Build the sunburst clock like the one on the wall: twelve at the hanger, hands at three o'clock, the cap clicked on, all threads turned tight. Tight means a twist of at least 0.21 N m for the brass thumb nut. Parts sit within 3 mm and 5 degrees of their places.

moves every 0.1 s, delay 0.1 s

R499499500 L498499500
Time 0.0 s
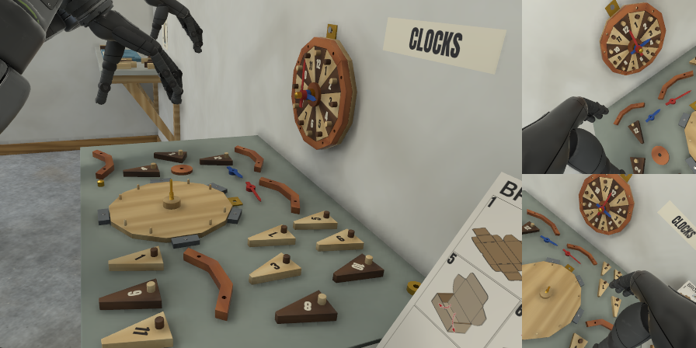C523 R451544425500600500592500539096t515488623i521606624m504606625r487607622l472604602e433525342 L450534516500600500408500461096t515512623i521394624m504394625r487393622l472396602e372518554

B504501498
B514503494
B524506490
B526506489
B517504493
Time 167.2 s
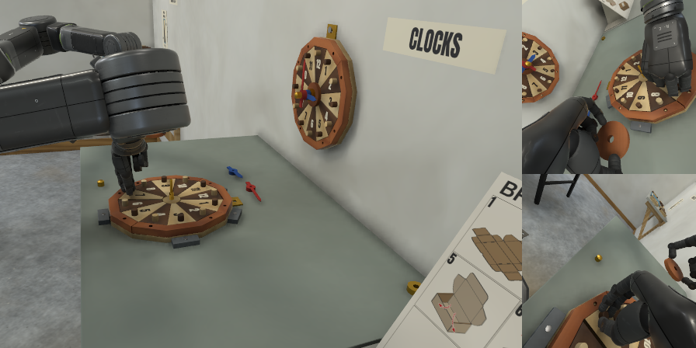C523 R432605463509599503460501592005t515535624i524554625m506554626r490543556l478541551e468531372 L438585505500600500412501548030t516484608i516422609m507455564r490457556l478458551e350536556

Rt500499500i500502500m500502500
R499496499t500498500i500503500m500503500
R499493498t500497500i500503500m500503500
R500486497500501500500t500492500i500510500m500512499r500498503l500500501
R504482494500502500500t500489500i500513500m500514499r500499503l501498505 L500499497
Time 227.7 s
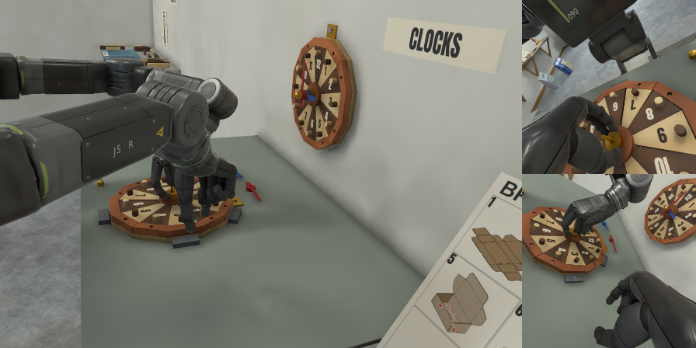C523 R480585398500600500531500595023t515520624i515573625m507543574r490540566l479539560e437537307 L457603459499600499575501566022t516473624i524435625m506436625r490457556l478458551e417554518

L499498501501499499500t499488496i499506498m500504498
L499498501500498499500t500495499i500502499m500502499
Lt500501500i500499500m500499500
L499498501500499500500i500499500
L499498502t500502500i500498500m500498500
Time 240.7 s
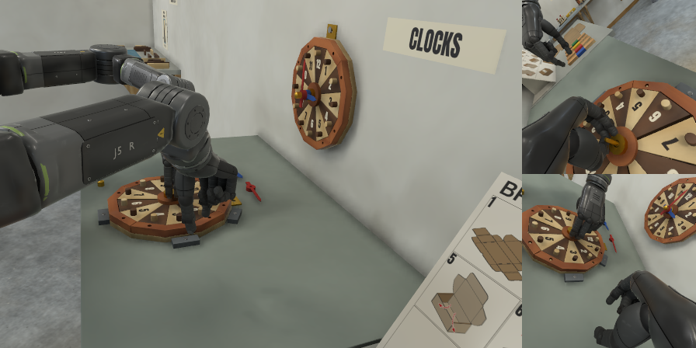C523 R480585398500600500531500595023t515520625i515573625m507543574r490540566l479539560e437537307 L458603458500600500474500597000t506450616i523442624m506444623r489457556l478458551e400550538

Lt511491498i498512496m499510496
L495500503t510493498i498511496m499510495r500500501
L494500503501499501500t507504502i499503498m500502497r500500503l501502502
L494500504t504520506i500492500m500491500r501503505l501503504
L493500505501499501500t503527506i500487500m500487500r500502508l501502507
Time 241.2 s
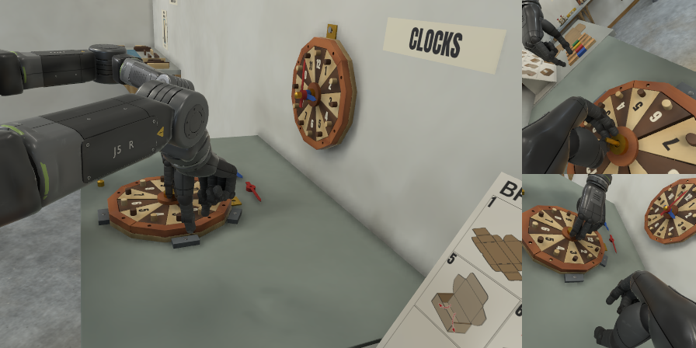C523 R480585398500600500531500595023t515520625i515573625m507543574r490540566l479539560e437537307 L458603458501600500474500597000t506450617i524442625m506441625r490457557l478459552e400550538

L493500505t505530507i501486501m500488501
Lt508529506i500492501m500493501r500500504l500500504
L496503503500496501500t512523503r500500502
L498500501500488501500t509508501l500500501
L499499501500479500500t503496500r500500501
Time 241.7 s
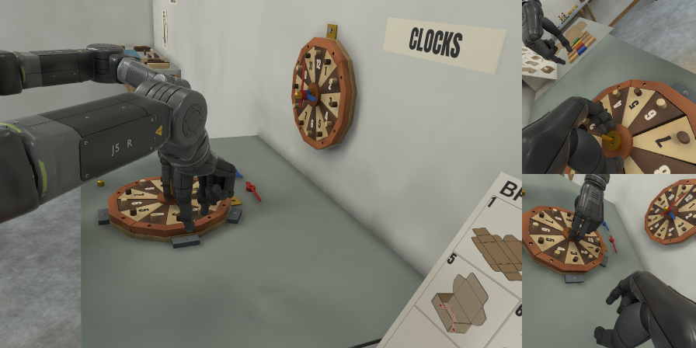C523 R480585399500600500531500595023t515520625i515573625m507543574r490540566l479539560e437537307 L456603460500600500470500595042t515485625i524428625m506429625r490459565l478461559e399550539

L499500501500469500500t499492500
L498500501500463500500e493487505
L498500500500460500500e498503501
L499500500500459500500t499498500e503519498
L500500501500457500500
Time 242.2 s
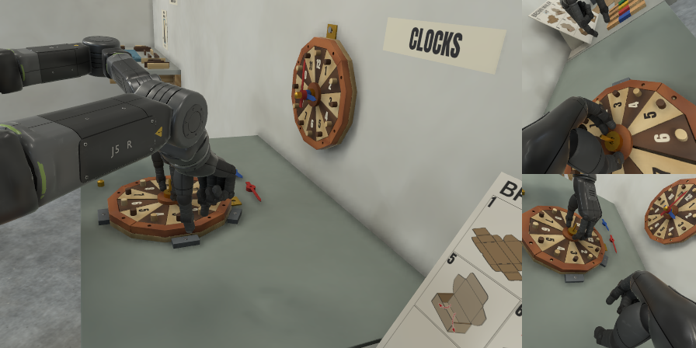C523 R480585398500600500531500595023t515520625i515573625m507543574r490540566l479539560e437537307 L456603459500600500424500565035t516479625i524429625m506429625r490459566l478461559e396546541

L500500501500455500500
L500499501501460500500
L499499501501467500500
L499499501500479500500
hold
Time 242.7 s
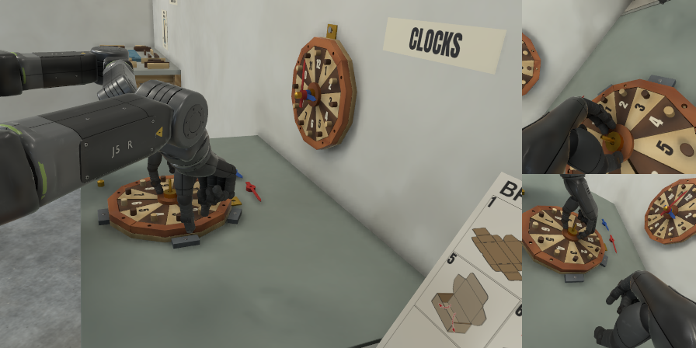C523 R480585398500600500531500595023t515520625i515573625m507543574r490540566l479539560e437537307 L457603460500600500400500505034t515478625i524428626m506429625r490459566l478461559e403551536

hold
hold
hold
L498500500501501500500t500495500i500505500m500505500
L498500500501502500500
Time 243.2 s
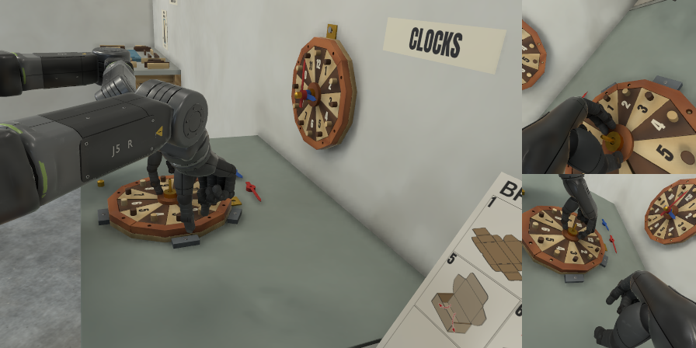C523 R480585398500600500531500595023t515520625i515573625m507543574r490540566l479539560e437537307 L457603460500600500400500501034t515477625i524429626m506429625r490459566l478461559e404552535

Lt500495500i500506500m500505500
L498500501500502500500t500495500i500506500m500506500
L498500501500507500500t500494500i500506500
L498500501500515500500t500498499i500502499m500501499
L498500501500524500500t501487496i499506498m500506497r500500499l501500499
